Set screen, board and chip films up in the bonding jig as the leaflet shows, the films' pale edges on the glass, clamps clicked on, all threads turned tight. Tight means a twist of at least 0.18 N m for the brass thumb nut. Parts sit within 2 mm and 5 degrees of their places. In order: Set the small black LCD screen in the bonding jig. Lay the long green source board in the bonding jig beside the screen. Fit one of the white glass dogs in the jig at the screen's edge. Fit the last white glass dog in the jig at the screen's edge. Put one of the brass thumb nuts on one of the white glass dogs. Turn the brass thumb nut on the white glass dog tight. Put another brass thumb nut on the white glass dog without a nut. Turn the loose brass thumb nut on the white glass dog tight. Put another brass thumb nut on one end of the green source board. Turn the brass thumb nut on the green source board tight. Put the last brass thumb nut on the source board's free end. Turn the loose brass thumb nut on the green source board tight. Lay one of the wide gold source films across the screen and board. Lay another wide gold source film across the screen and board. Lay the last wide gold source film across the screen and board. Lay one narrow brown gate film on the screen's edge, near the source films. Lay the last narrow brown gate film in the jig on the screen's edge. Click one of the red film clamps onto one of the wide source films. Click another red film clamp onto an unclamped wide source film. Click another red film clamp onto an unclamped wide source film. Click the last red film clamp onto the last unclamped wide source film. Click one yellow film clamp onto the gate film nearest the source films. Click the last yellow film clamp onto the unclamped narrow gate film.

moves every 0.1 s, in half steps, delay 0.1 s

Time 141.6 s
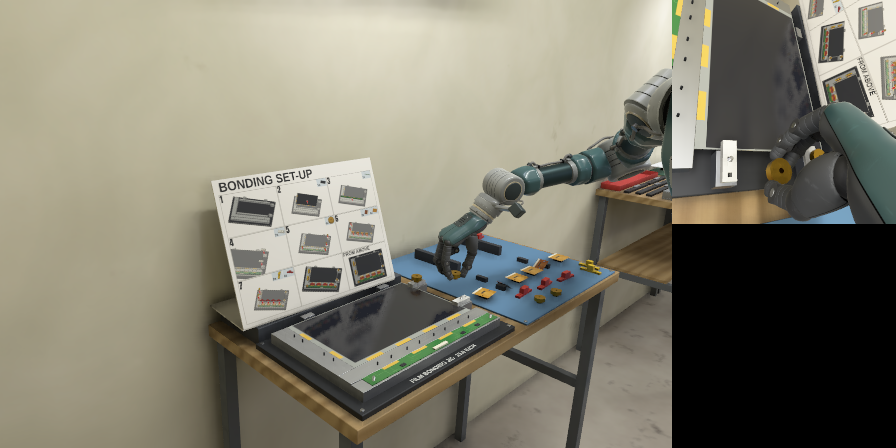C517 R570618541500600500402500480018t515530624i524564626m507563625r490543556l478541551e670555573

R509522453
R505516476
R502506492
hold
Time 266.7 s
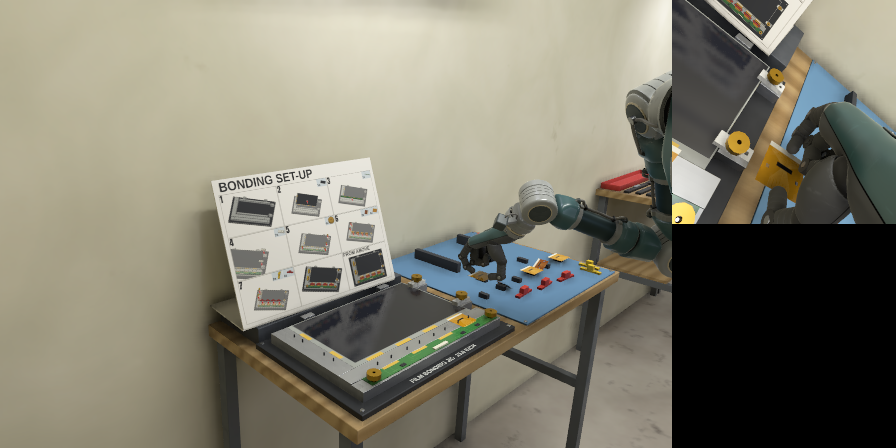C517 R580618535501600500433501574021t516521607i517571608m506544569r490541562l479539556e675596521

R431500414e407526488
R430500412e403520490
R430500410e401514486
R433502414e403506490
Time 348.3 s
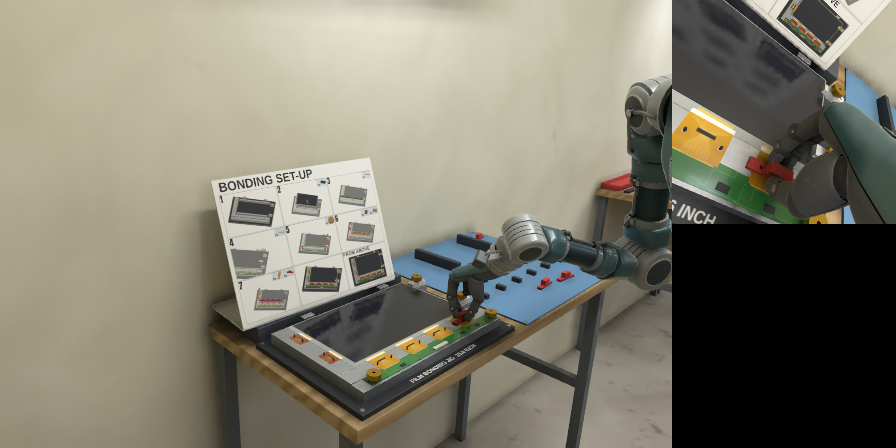C517 R567627511498600502438497578010t515534624i524558626m507559625r490542556l478542550e660600519

Rt500497500i500502500m500502500
R502500500t500494500i500509499m500507499r500500503l500499503
Rt500495501i500507500m499506500r500499504
Rr500497504l501498506
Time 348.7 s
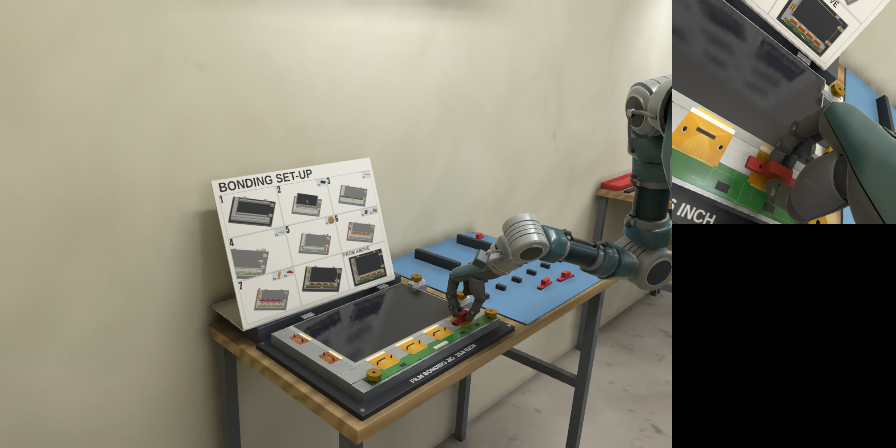C517 R567627511498600502438497578017t515531624i524562625m507563625r490542557l478541551e660600519

Rr500499505l501499503
Rr500499505
Rr500500504l500500502
hold
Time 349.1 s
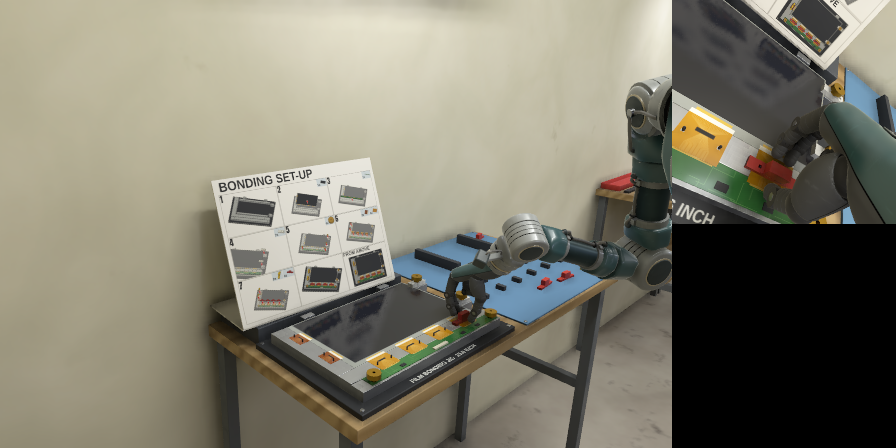C517 R567627511498600502438497578025t515527624i523567625m506567625r490540563l479540556e660600519

hold
R504476500t500499500i500501500m500501500r500500501l500500502
R512452507
R536450530500498500500
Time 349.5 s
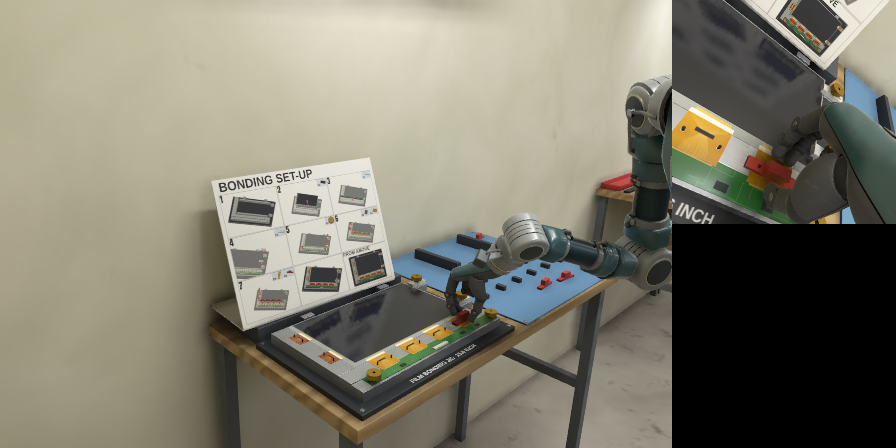C517 R567626511498600502438497578025t515527624i523567625m506567625r490540566l478540558e659600519

R559466552e557474551
R576482567500496500500
R579492573500494500500
R573498582500494498500
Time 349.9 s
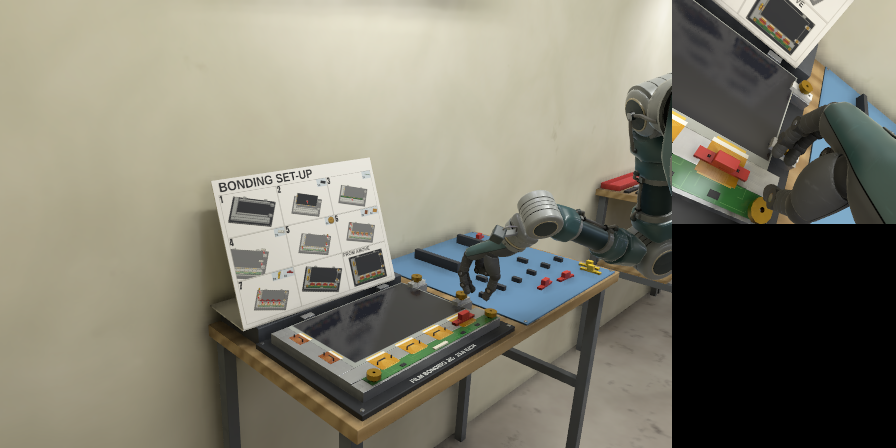C517 R578618521498600501436498577026t515526624i523568625m506568625r490540566l478540559e670596528

R565498586500496498500
R562500588500496500500
R565500586500496500500e590408536
R575500578502496498500e594402522
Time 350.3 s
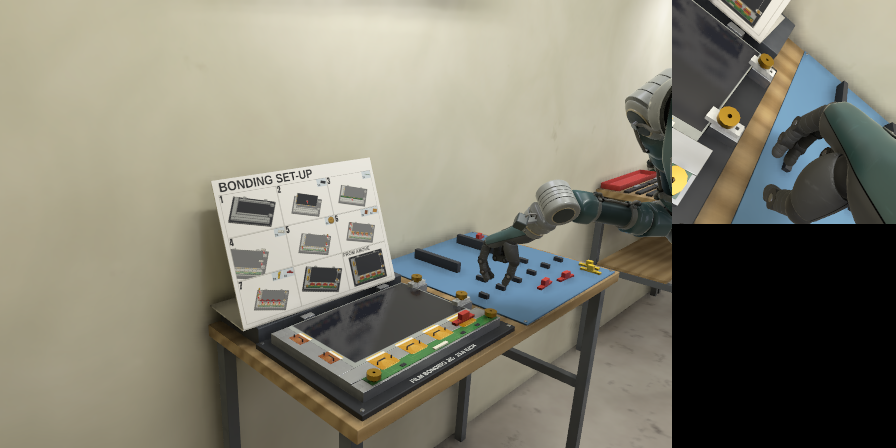C517 R592618539498600500433499575026t515526624i523568625m506568625r490540566l478540559e691581538

R584498567502496498500e595408486
R592500556500496500500e594426438
R595500552500496500500e587440410
R594502556502496500500e567450410
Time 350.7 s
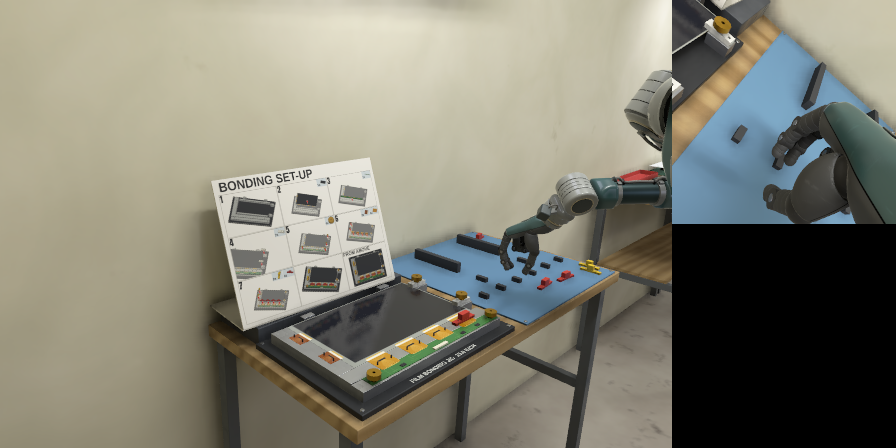C517 R609618554499600500431500572027t515526624i523568625m506568625r490540566l478540559e710562535

R586502567502496498500e543472417
R579504571500496498500e523494426
R568508566500496500500e511504443
R549520543e500516460
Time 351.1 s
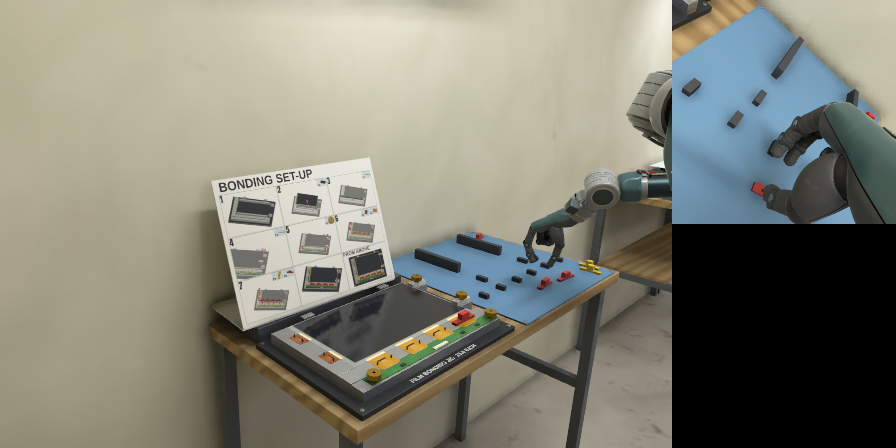C517 R628618567500600500429500570027t515526624i523568625m506568625r490540566l478540559e720555517

R525528522e492526472
R508522507e491522487
Re494510496
hold
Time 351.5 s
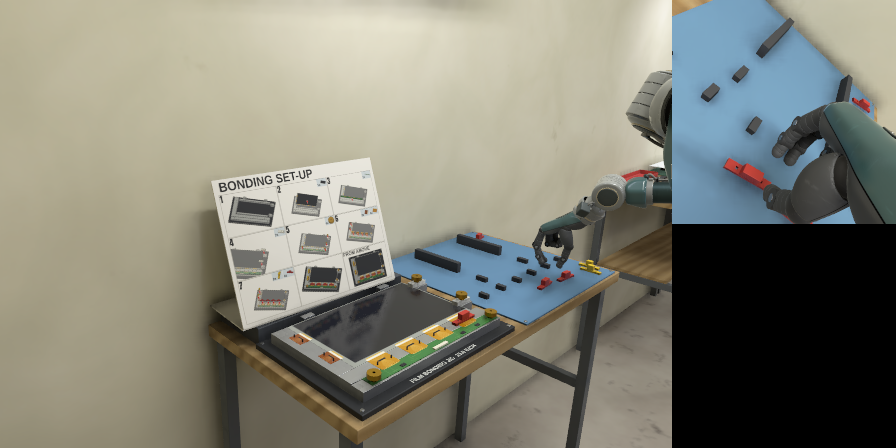C517 R636622574499600500428499570027t515526624i523568625m506568625r490540566l478540559e720559511

hold
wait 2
R496500496
R494502496
hold
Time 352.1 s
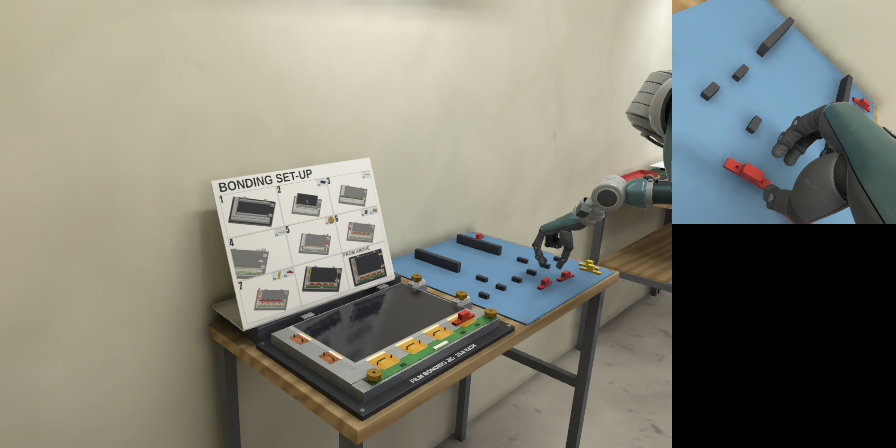C517 R636622574499600500428499570027t515526624i523568625m506568625r490540566l478540559e720559510

R498500498
hold
hold
R494514494500498498500
R488530493
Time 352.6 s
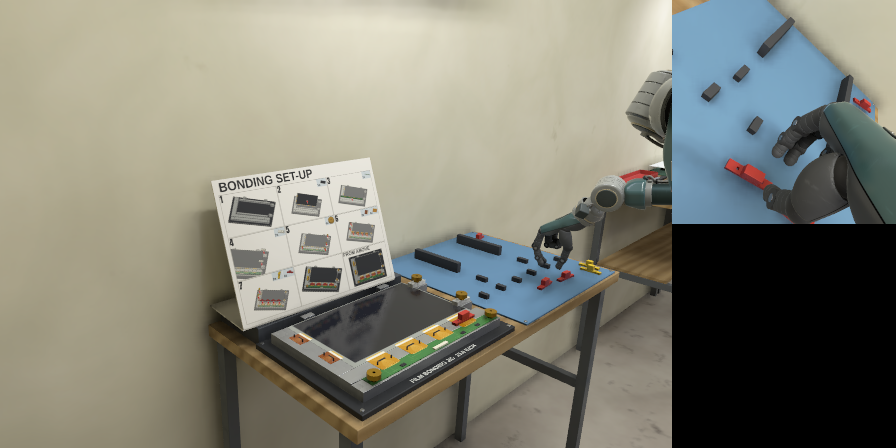C517 R635623574499600500428499570027t515526624i523568625m506568625r490540566l478540559e719560510

R488544493498500498500
R490546493498500498500
R494538494
R496526496
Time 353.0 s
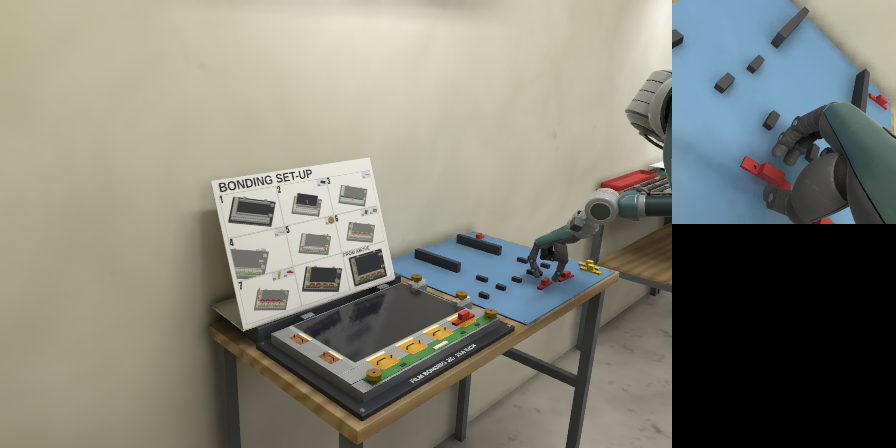C517 R633632573501600499428501569027t515526624i523568625m506568625r490540566l478540559e717565510

R500514498
hold
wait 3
Rt500503500i500497500m500498500
Rt500505500i500495500m500496500
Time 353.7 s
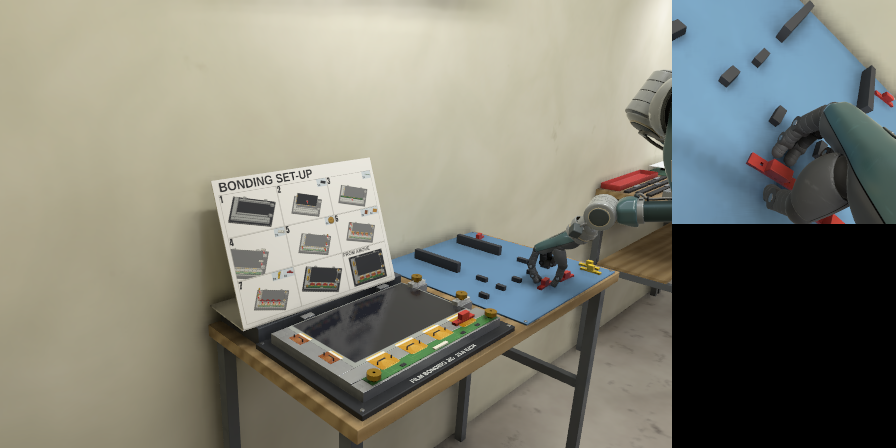C517 R633634573501600499428502569027t515526624i523568625m506568625r490540566l478540559e716566510

Ri500495500m500496500
Rt500504500i500495500m500496500
Rt500504500i500495500m500496500
Rt500504500i500495500m500496500
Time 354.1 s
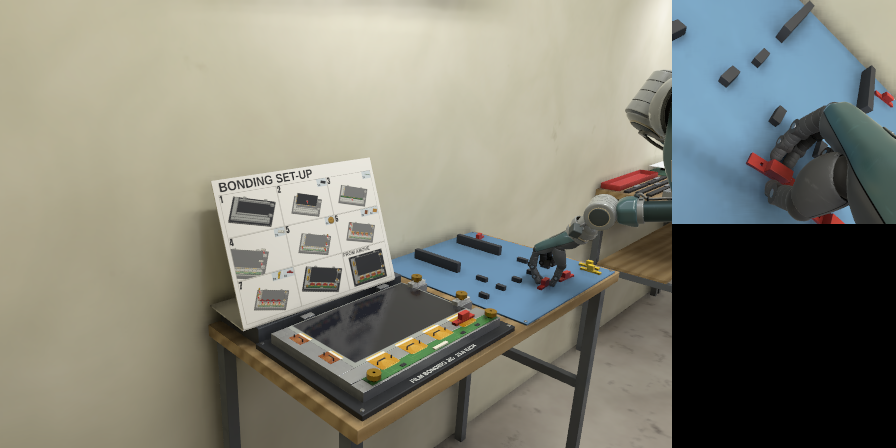C517 R633634573501600499428501569016t515531624i523562625m506563625r490540566l478540559e716566510

Rt500504500i500496500m500496500
Rt500502500i500499500m500498500
Rt501507498i499496499m500498499r500500499
Rt501514495i499493497m500495497r500500497l501500498
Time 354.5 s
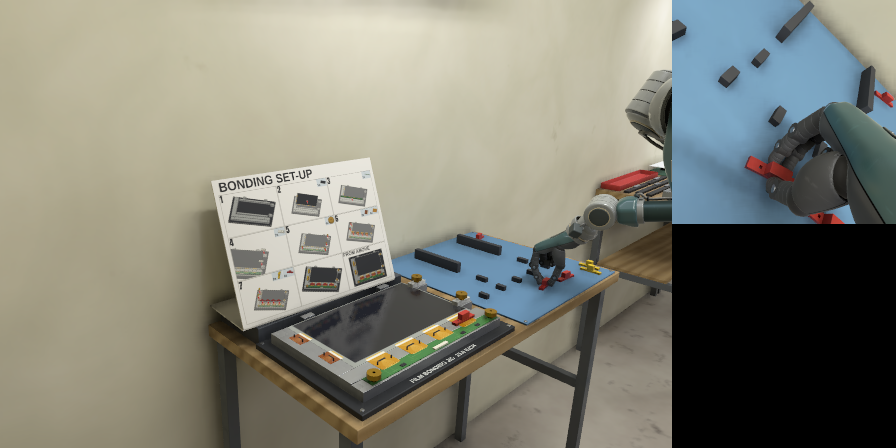C517 R633634573501600499428501569010t515534625i524558626m506559625r490540566l478540559e716566510

Rt502519493i498490496m499492496
Rr500500497l501501497
Rt502518493i498489496m499491496r500500497
Rr500500497l500500498
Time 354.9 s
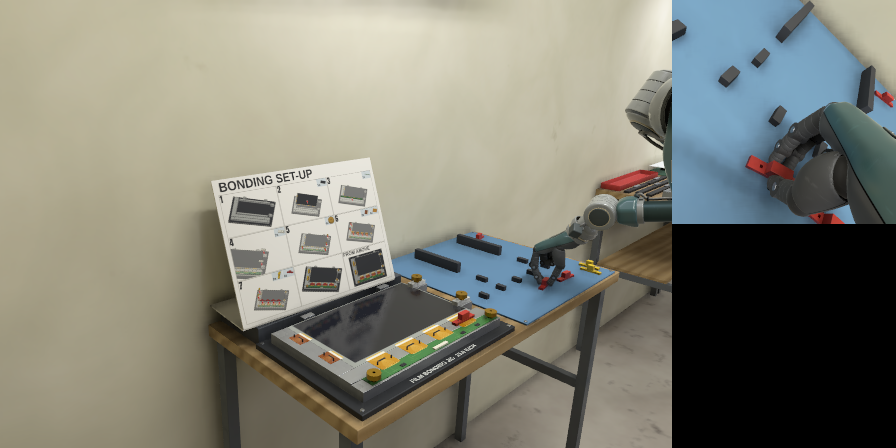C517 R633634573501600499428501569007t515536624i523558625m506559625r490540563l479540557e716566510

Rr500500497l500500498
R498498498
R498496498r500501497l500501498
R498488498
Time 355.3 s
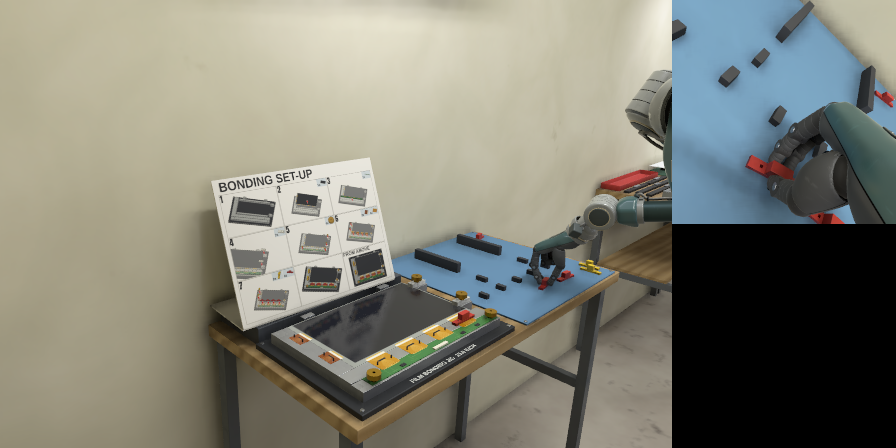C517 R633634573501600499428501569007t515536624i523558625m506559624r490540560l479540554e716566510

R498470498
R496448494r499501498l500501498
R483428483
R466424468
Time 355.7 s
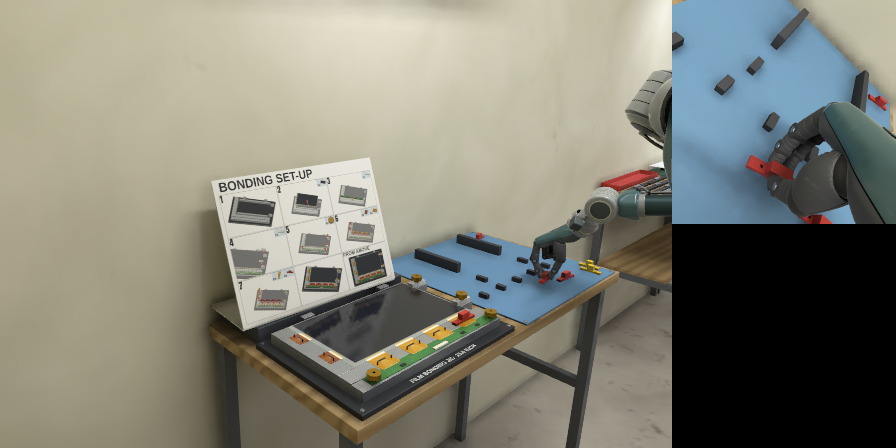C517 R633628573501600499428501569007t515536624i523558625m506559624r490541557l478541552e717564511

R443448449500502500500m500492497r500502499
R422480435
R410496431500502500500
R406500436
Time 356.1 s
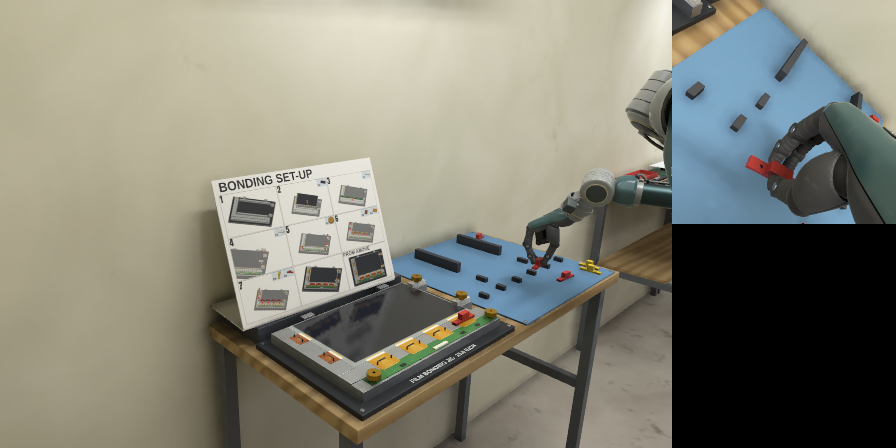C517 R622618563501600499428501570007t515536624i523558625m506559625r490543556l478542551e713569510

R404500438500502500500e432564532
R406500436e438544564
R411500429500502500500e437532580
R419500421500502500500e430530570
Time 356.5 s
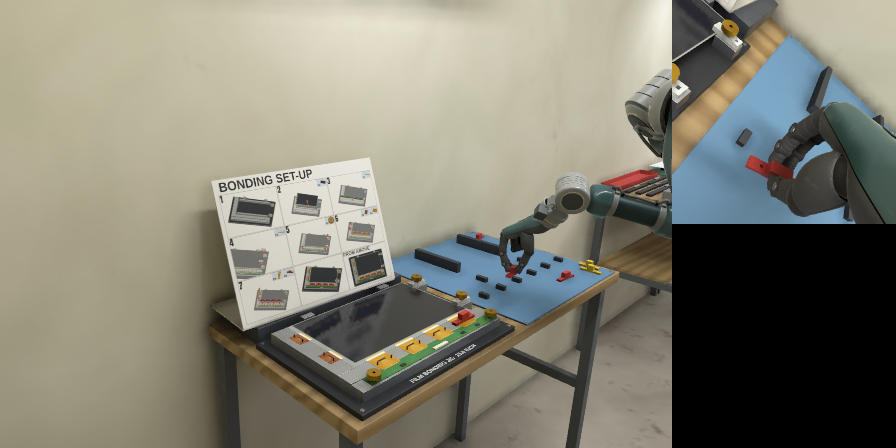C517 R603618550501600499429501571007t515536624i523558625m506559625r490543556l478542551e700583515

R428500412500502500500e424540531
R436502406e419550493
R434502406500502500500e411550487
R430500410e401544490
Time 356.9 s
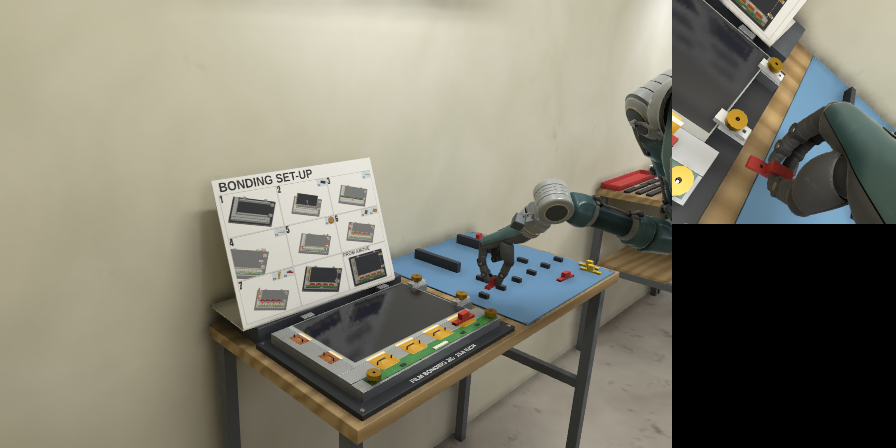C517 R587618533501600500430501572007t515536624i523557625m506559625r490543556l478542551e684591522

R425500417498502500500e395540482
R423500419e389532489
R421500421500502500500e389526481
R421500423e391516481
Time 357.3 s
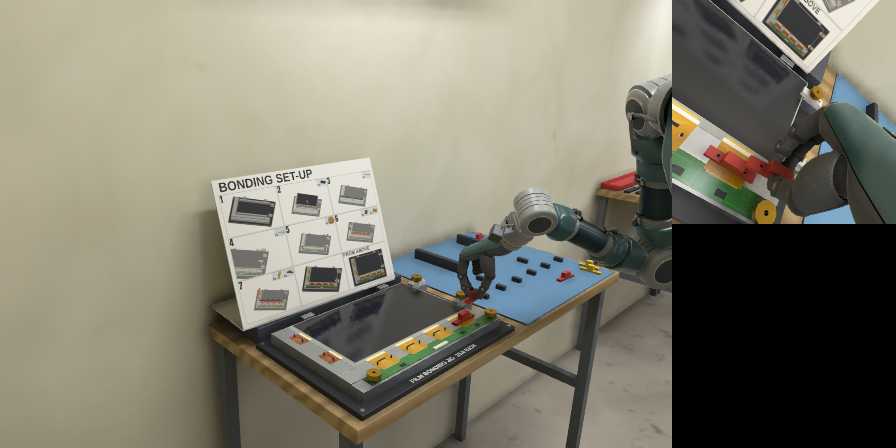C517 R572618515501600499431501573007t515536624i523557625m506559625r490543556l478542551e663600520

R423506423e396510478
R430510432498502500500e414504471
R453524453
R476530473500500500500
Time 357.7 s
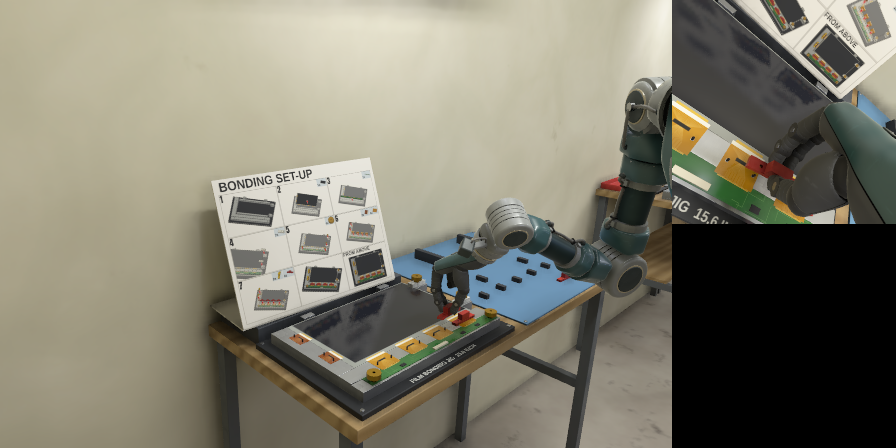C517 R555619501501600500432501574007t515536624i523557625m506559625r490543556l478542551e641603515

R495524490
hold
hold
hold
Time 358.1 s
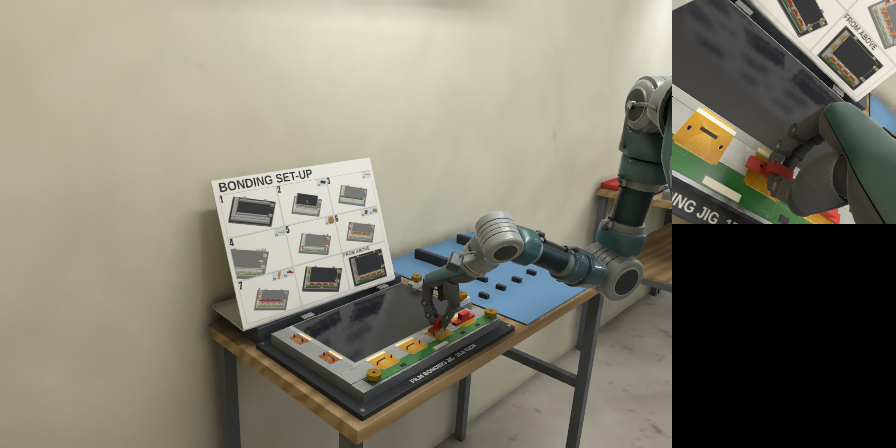C517 R552624497501600500432501574007t515536624i523557625m506559625r490543556l478542551e640603512

hold
hold
R504498498
R506498500
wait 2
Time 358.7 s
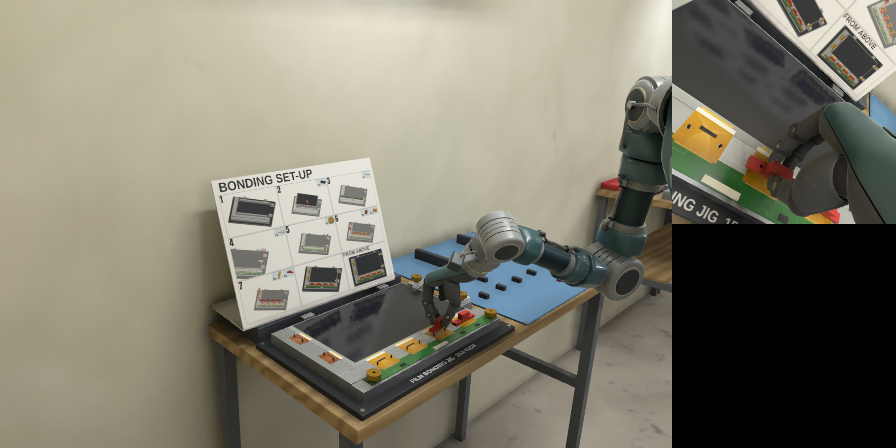C517 R552624497501600500432501574007t515536624i523557625m506559625r490543556l478542551e640603512

hold
R502502498502504502500
R500504498502508506500
R500508498502510506500
R502510500
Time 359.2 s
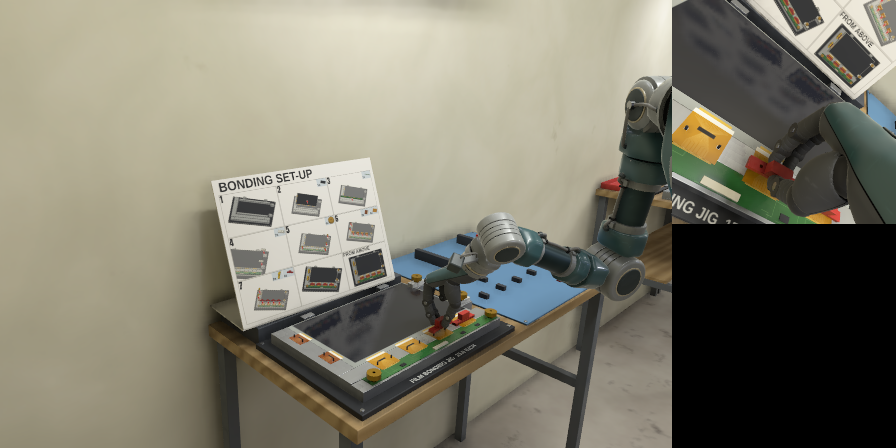C517 R552624497500600501434499576007t515536624i523557625m506559625r490543556l478542551e640603512

R502512498502504502500
R502512500
hold
hold
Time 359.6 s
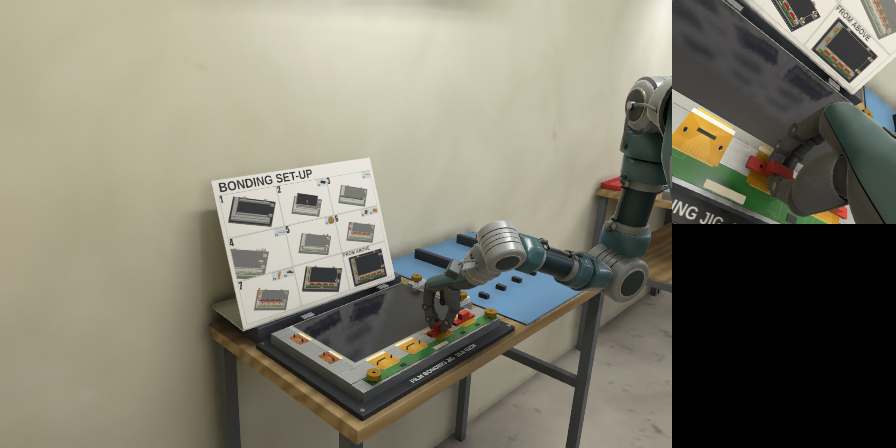C517 R552627498498600502437497578007t515536624i523557625m506559625r490543556l478542551e642603511

R502500498
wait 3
R502508498t502521492i498487495m500489495e497498512
R502514498t502522491e495498520
R502522498i498487495e497496522
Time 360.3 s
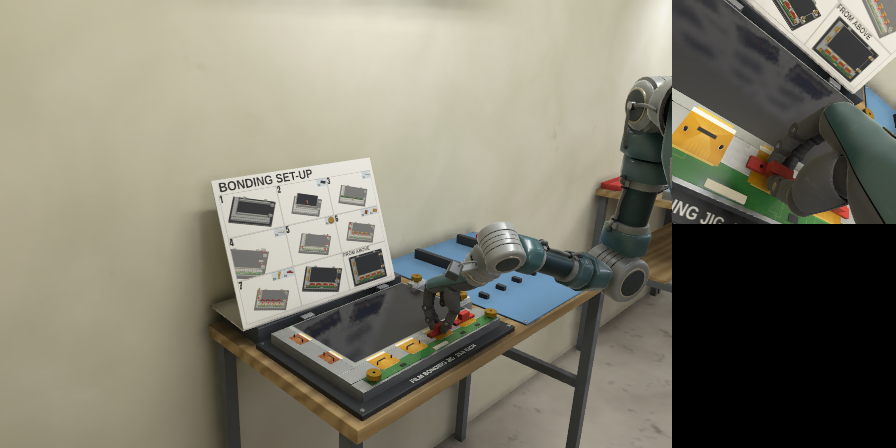C517 R552627498498600502437497578006t515536624i523557625m506558625r490543556l478542551e641603512

R502528498e499496520
R502534498t503524490
R502538498
hold
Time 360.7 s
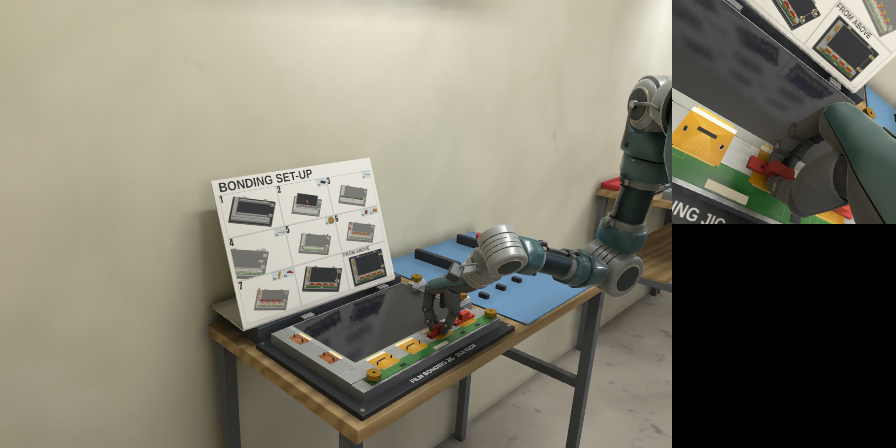C517 R552628498496600502438496578006t515536624i524557625m507558624r490543556l478542551e640602515

R502534498
R502524498
R502512498
R502502498
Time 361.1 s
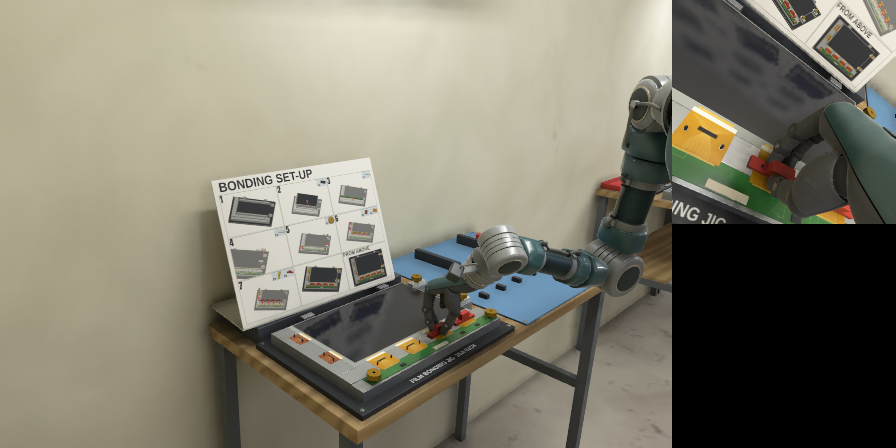C517 R552628498496600502437496578006t515536623i524557625m507558624r490543556l478542551e640602515

R502494498
R502494498
hold
hold
